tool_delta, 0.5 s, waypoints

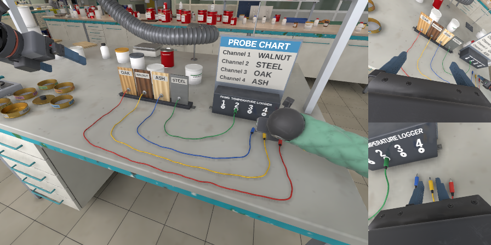R 322 423 530, 24 66 71, 95 0 -31, 30. L -339 162 499, 24 59 77, 97 -22 -13, 110. Camera 1376, 0 59 81, 100 0 0

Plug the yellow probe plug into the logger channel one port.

R478500529500499501496 L500500500500500500500
